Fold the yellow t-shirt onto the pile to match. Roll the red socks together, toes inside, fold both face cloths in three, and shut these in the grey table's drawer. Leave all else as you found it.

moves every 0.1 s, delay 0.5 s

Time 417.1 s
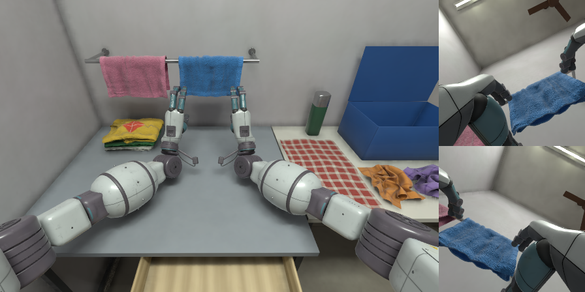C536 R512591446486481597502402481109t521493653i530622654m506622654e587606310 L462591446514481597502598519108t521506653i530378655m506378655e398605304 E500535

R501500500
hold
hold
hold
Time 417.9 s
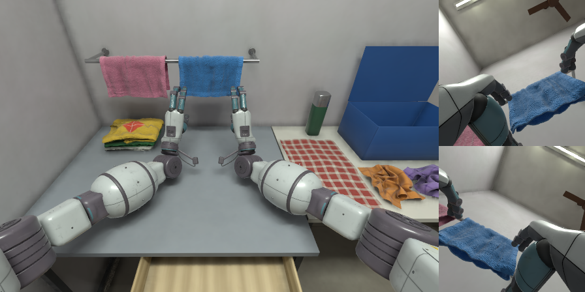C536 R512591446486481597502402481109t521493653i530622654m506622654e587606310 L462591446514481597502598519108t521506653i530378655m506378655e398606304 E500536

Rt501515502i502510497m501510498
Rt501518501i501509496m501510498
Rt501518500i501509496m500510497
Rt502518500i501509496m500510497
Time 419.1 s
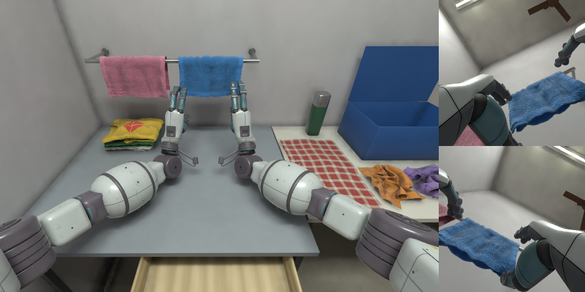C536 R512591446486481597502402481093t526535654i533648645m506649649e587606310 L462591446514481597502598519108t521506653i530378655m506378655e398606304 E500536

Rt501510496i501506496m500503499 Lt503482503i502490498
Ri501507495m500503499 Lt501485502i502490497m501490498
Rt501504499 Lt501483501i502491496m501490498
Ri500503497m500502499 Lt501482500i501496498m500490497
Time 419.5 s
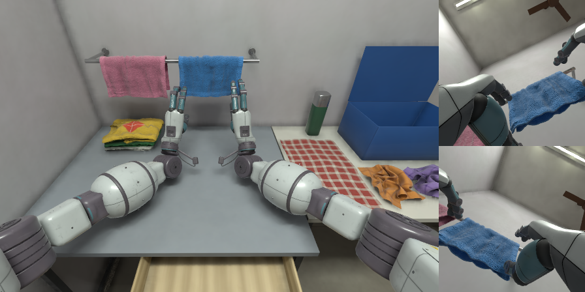C536 R512591446486481597502402481077t529557649i533652642m506655647e587606310 L462591446514481597502598519108t521506653i530378655m506378655e398606304 E500536

Rt492499500m500502500 Lt502483500i501496498m500490497
Rt485497501i500504497m500502500 Lt502483499i500496498m500490497
Rt486497501m500502500 Lt502483498m500490497
Rt491496501m500503499 Lt502483497i500496498m500491497
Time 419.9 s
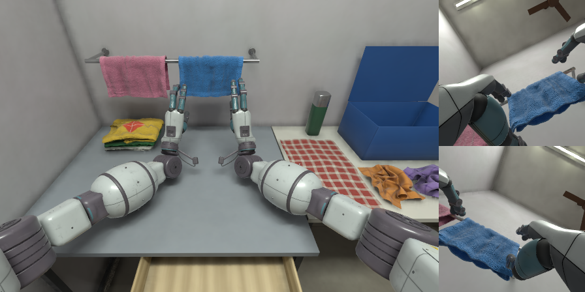C536 R512591446486481597502402481070t531569644i534659638m506660646e587606310 L462591446514481597502598519103t523491655i532367652m506367653e398606304 E500536

Rt496495502i500502498m500503499 Lt502483496m500493497
Rt498495502m500503499 Lt503484496m500495498
Rt498495502i500502499m500503499 Lt503485495m500496499
Rt498495502m500503499 Lt503485495i500496498
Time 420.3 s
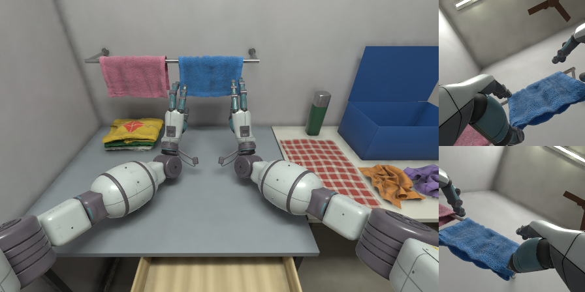C536 R512591446486481597502402481073t521567645i534660637m506662645e587606310 L462591446514481597502598519089t525471655i532368653m506354650e398606304 E500536

Ri502503497m500507495 Lt502486495m500498500
Ri502503497m500509493 Lt502488496m500498500
Rt502499501i502503497m500509493 Lt501491497m500498500
Rt506502501i501505496m500509493 Lt501494498m500497500
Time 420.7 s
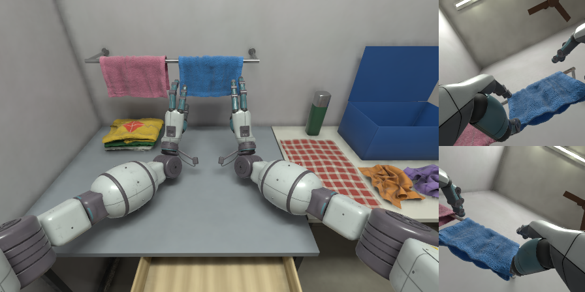C536 R512591446486481597502402481080t515562647i534660637m506666644e587606310 L462591446514481597502598519072t528450651i532369653m506345646e398606304 E500536

Rt509503500i501505495m500507494 Li501496498m500497499
Rt512503500m500505495 Lt500499499m500497499
Rt511500501i501503497m500504497 Lt500499499m500497499
Rt507499501i501505495 Lt500501499m500497499
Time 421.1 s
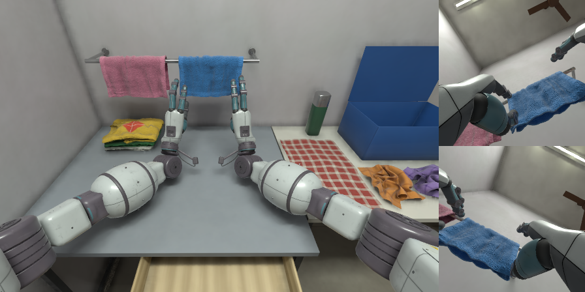C536 R512591446486481597502402481090t513558648i536664633m506674638e587606310 L462591446514481597502598519057t531434645i531370654m506342646e398606304 E500536

Rt503497501i500505495m500502499 Lt491503501i500496498m500497499
Rt500497501m500503498 Lt485503500m500497499
Ri500503497m500503497 Lt485502500
Rt497499500i501503496m500503496 Lt491504501m500497499
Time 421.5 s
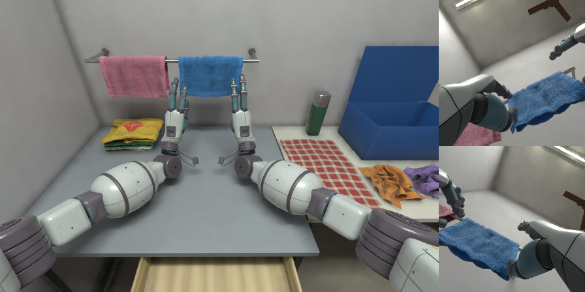C536 R512591446486481597502402481095t526561649i537670628m506683631e587606310 L462591446514481597502598519055t532430644i532371654m506338645e398606304 E500536

Rt494499500m500502497 Lt497505502
Rt491499500i500503496 Lt501504502i500496498
Rt489499500i500503497m500500501 Lt507500501m500491494
Rt490499500m500500501 Lt512496499i501496498
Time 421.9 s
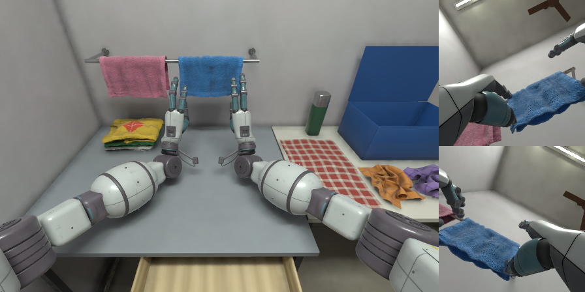C536 R512591446486481597502402481102t529558650i537675623m506687629e587606310 L462591446514481597502598519058t521432644i532372654m506335644e398606304 E500536

Rt492498500i500503496m500501500 Lt514495498m500491493
Rt495498500i500503496 Lt510495498i502496499m500492493
Rt497498500i500502498 Lt505496498m500492493
Rt498498500i500499500m500500499 Li501496499
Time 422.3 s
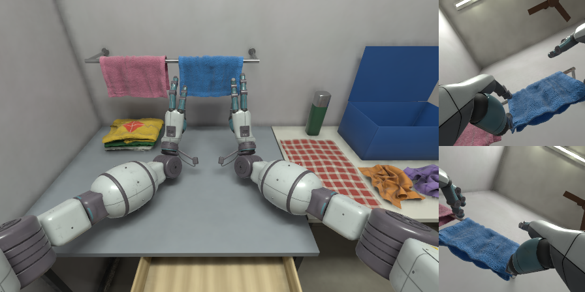C536 R512591446486481597502402481106t522556651i537676622m506689626e587606310 L462591446514481597502598519063t516436645i532373654m506332643e398606304 E500536

Rt498498501i501500500m500501499 Li500496499m500496497
Rt499497501i501503496m501500500 Lt491503501i500496498m500497497
Rt500497501i501503497m500499501 Lt486503501i500496498m500497497
Rt502497501i500503496m500501499 Lt485503501m500497497
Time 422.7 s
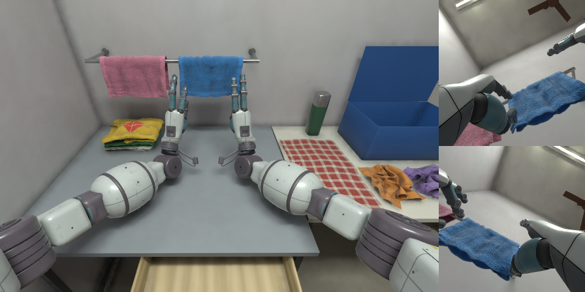C536 R512591446486481597502402481110t512554651i537680617m506690625e587606310 L462591446514481597502598519065t531431644i533373654m506320634e398606304 E500536

Rt502497502i499500500m500500499 Lt491504501i500496498
Rt505495502i500499501m500499500 Lt496505502m500498498
Rt510496502i500499501m500500499 Lt499505503
R500500501t514496502i500499501m500500501 Lt502524507i498513502m500530522
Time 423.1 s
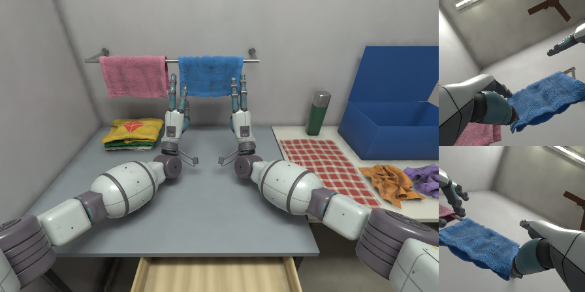C536 R512591446486481597502402481114t510551652i538680616m506691625e587606310 L462591446514481597502598519068t527431644i533370654m506314629e398606304 E500536

R499500504501500500500t513497502i500498503m500500501 L500499500t505550508i497523501m500574529
R497501507502500501500t514495502 L500498499501500500500t505550506i497516500m500573524
R496501511502500501500t511496501i500498502m500501499 L500498499t503537502i499503497m500542506
R496501515502500500500t506497501i500502498m500501499 L500498499501500499500t500523499i500491498
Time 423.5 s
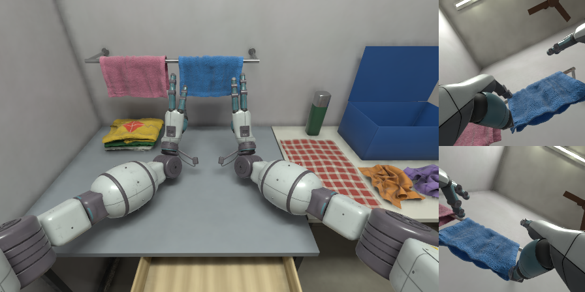C536 R512591446486481597502402481117t514548654i538680617m506689625e587606310 L462591446514481597502598519074t515436645i533371654m506311626e398606304 E500536

R496500517t499498501m500501499 L500497499502500499500t499517498i500489499m500495499
R497500518t496498500i500503496m500502497 L500497499t501514499i500490500m500493500
R498500518t491499500i500503496 L500497499502500500500
R499499517t493502499m500503496 L500496499502500500500
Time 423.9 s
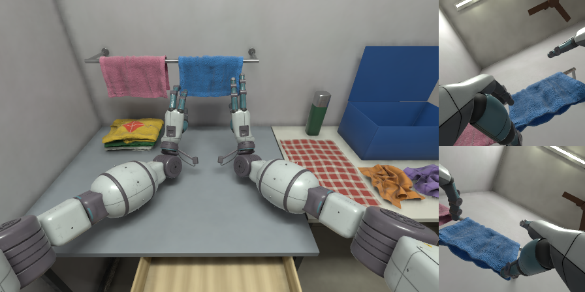C536 R512591448486479597503402479119t532542657i538678619m506690626e584606311 L462591446514480597502598520075t520482654i530393656m506382655e398605304 E500535

R500498515t499502500m500503496 L500496498502500500500
R500497512t502500500i501503496m500503496 L500496498502500500500
R501495508t504497501 L499495498502500500500
R500493505t499498500m500499500e497492505 L500495498503500499500
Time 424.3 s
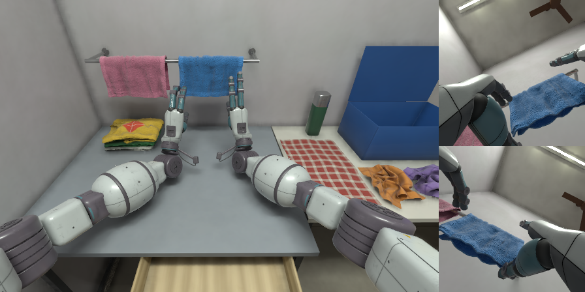C536 R510592455486478596503403478119t532539657i538678619m506691624e576604314 L462590445514478597503598521104t521504653i530379655m506379654e399606305 E500536

R500491503t497498500m500499501 L500494498503500499500
R500490501t496499500i500500501m500498502 L500495498503500500500
R500493499t498498500m500497504 L499494498503500500500
R500493497t500498500i500499501 L499495498503500500500
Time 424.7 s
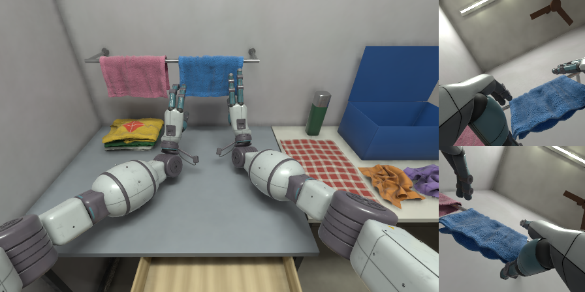C536 R510591460486478596503403478119t529540657i538681616m506694621e568601317 L462588445514476596503597524108t521506653i530378655m506378654e399605305 E500536

R499495495t500500501i499497504 L500494498503500499500
R500496492t502500500 L500495498503500499500
R501497490t501499500 L501494498
R501497489t499498500i500499501 L500495498502500500500
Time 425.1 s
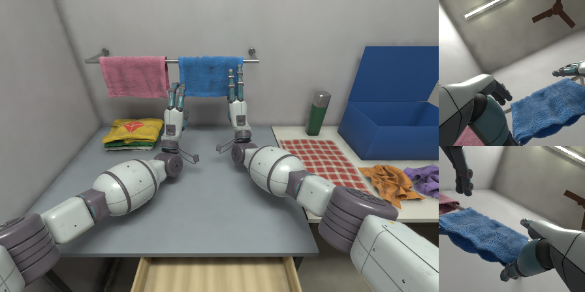C536 R510587461486478597503402478119t527538657i538681615m506692622e568598319 L462586444513472595504596528108t521506653i530378655m506378654e400605305 E500536

R500497488 L500495498502500500500
R500497487t501499500 L500497498503500500500
R499498486t503500500 L500497499
R500498487t504500500 L500497499502500500500
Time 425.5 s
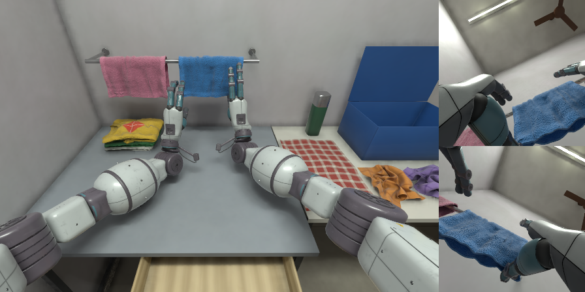C536 R510585459486478597503402478119t528537657i538678619m506690626e572599318 L462584443513468594505595532108t521506653i530378655m506378654e400605306 E500536

R500498489t503500500 L500497499
R500497491t503500500 L500497499501500500500
R500499493 L500498499501500500500
R500499496e504498500
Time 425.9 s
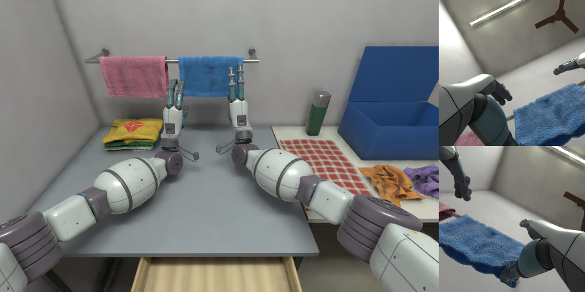C536 R510584454486478597503402478119t527535657i538678619m506690626e578601315 L462582442513465593505594535108t521506653i530378655m506378654e401605306 E500536

Rt500501500 L500499500
hold
R500501500
hold
